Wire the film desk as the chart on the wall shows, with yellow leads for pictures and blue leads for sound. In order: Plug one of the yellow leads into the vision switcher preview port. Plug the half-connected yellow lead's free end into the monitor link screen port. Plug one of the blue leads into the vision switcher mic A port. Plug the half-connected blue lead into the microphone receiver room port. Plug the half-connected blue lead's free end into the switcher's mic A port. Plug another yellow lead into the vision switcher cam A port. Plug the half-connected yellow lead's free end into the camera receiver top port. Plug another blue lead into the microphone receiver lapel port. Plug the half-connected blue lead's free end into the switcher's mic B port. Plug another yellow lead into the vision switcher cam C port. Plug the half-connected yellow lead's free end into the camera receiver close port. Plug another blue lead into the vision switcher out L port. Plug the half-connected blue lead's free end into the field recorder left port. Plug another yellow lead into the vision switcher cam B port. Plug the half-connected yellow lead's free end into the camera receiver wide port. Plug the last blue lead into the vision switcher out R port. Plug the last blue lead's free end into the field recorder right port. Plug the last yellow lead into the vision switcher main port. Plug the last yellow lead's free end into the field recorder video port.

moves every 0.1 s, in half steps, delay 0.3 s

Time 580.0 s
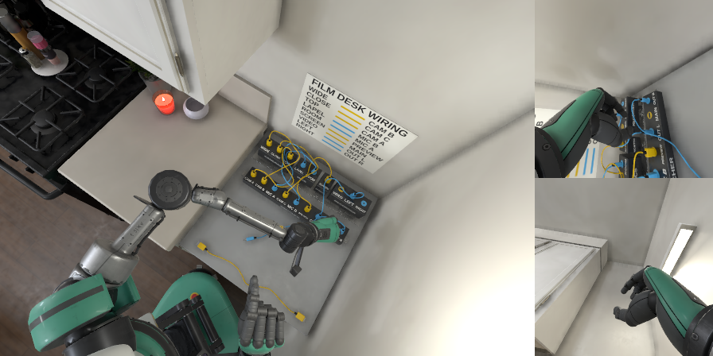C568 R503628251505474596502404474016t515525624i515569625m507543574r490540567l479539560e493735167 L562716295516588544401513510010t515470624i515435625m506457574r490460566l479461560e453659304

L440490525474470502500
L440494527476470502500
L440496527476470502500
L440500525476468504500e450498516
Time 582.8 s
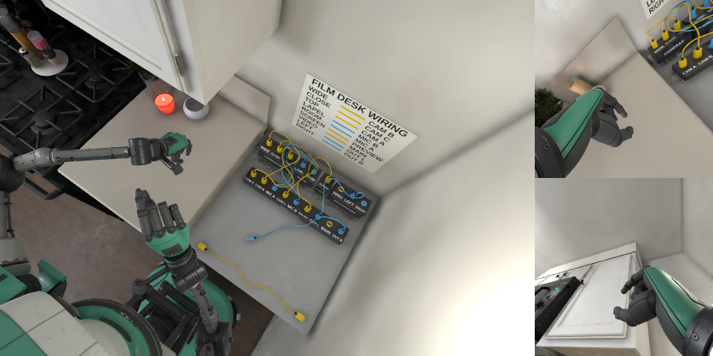C568 R444628293458474587514404478016t515525624i515569625m507543574r490540567l479539560e478735211 L438714354500600500450500413009t515470624i515435625m506457574r490460566l479461560e347659312

B496518549
B497514539
B499510528
B500505516
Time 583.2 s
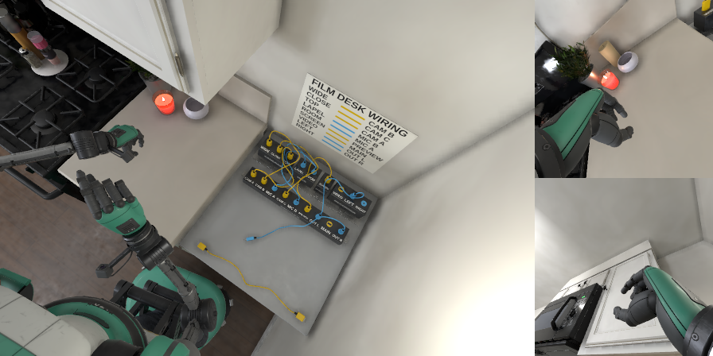C568 R418628300443474578518404481016t515525624i515569625m507543574r490540567l479539560e465735227 L400714359500600500467500405009t515470624i515435625m506457574r490460566l479461560e318660300

hold
hold
hold
hold
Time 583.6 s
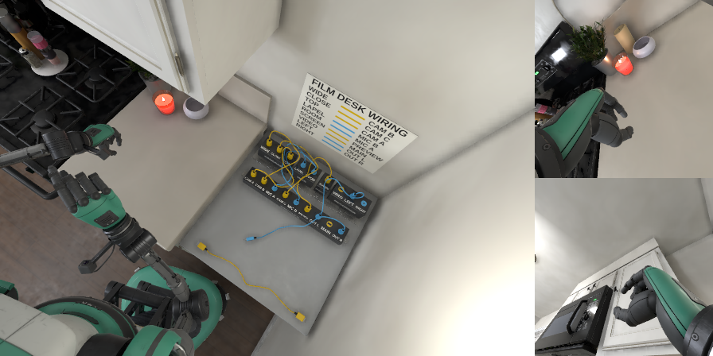C568 R408628301437474573519404482016t515525624i515569625m507543574r490540567l479539560e459735233 L386714359501600500474500403009t515470624i515435625m506457574r490460566l479461560e306660292

hold
hold
hold
hold
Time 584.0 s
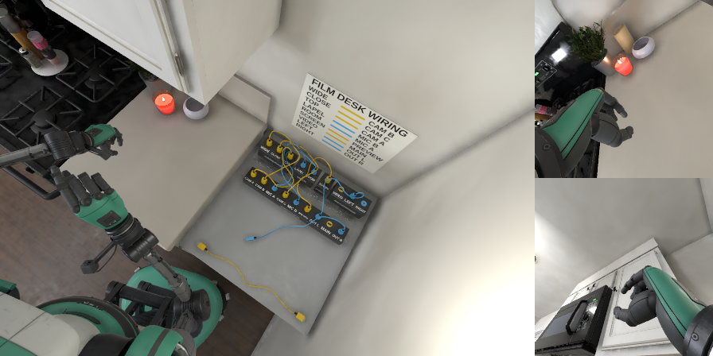C568 R409628301437474573520404482016t515525624i515569625m507543574r490540567l479539560e459735233 L387714359500600500474500403009t515470624i515435625m506457574r490460566l479461560e306660292

hold
hold
L500500500
R500510502e508508503 L502512500e498550504
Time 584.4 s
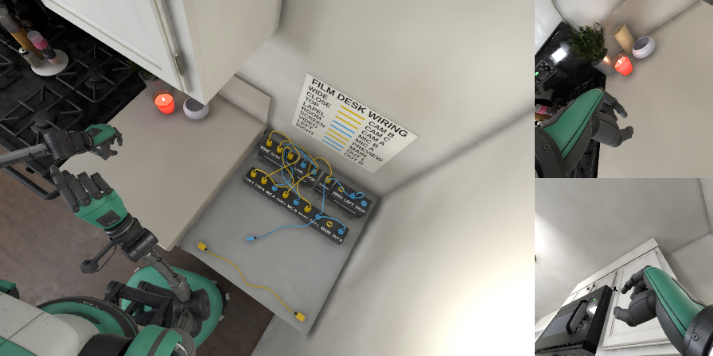C568 R409628301437474573520404482016t515525624i515569625m507543574r490540567l479539560e459735233 L387714359500600500474500403009t515470624i515435625m506457574r490460566l479461560e306659292

R502526502e514524505 L502528500e497606508
R502540504e511540509 L500544500e499634508
R500536502e505542512 L500538502e506628504
R498524498e505530512 L500522500e512610503
R499506494e505510508 L498502498e514576499
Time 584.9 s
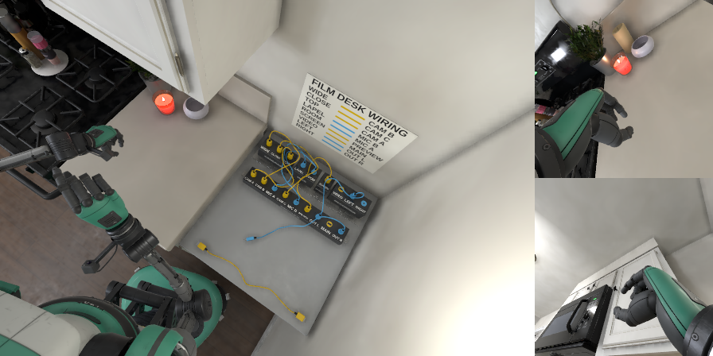C568 R409631301437474573519404482016t515525624i515569625m507543574r490540567l479539560e461737233 L387716359500600500474500403009t515470624i515435625m506457574r490460566l479461560e306670293

Le508536497
hold
R500500498
hold
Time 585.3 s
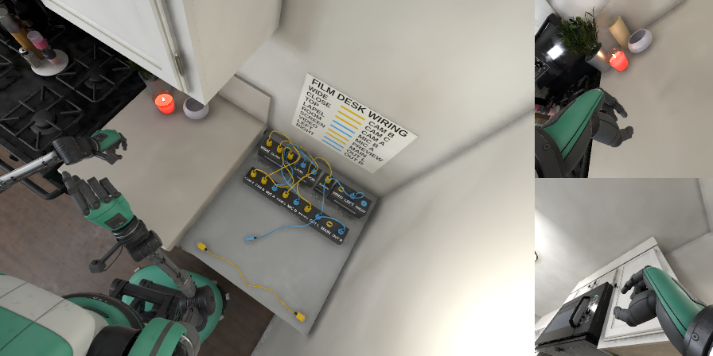C568 R408637302437474574519404482016t515525624i515569625m507543574r490540567l479539560e462744236 L387722359500600499474500403009t515470624i515435625m506457574r490460566l479461560e307693294

R502502504
R507508511498502498500
R518520526494506496500
R538540549489512493500
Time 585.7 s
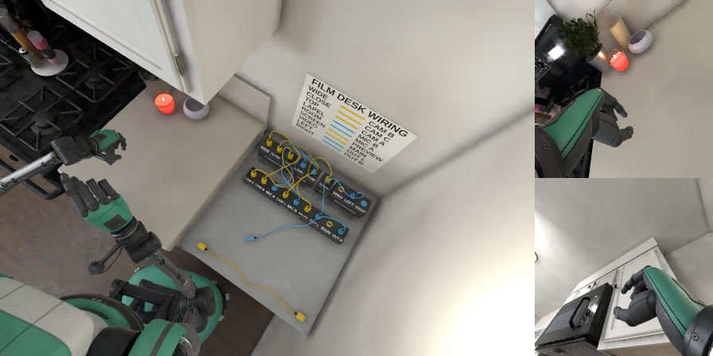C568 R408636301437474573520404482016t515525624i515569625m507543574r490540567l479539560e462743235 L387722359500600500474500403009t515470624i515435625m506457574r490460566l479461560e308694294

R562560573483518489500
R589580590475524486500e555500470
R622598597469528485500e562498457
R657620594459530488500
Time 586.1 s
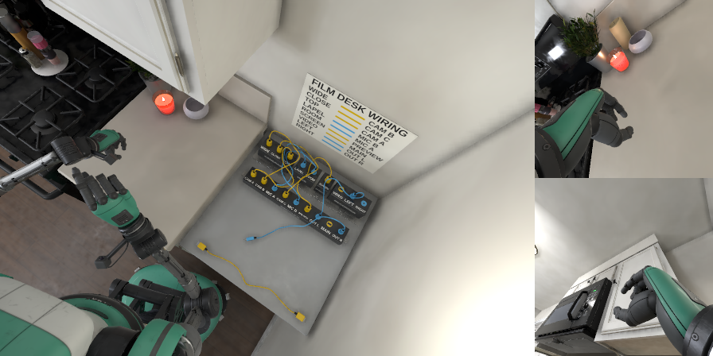C568 R411639305439477576517403484016t515525624i515569625m507543574r490540567l479539560e467743234 L387722359500600500474500403009t515470624i515435625m506457574r490460566l479461560e308694294

R688638578446528493500e580488427
R705654547436524503500e576482410
R704660507427518514500e567478397
R688656466420512525500e555470390
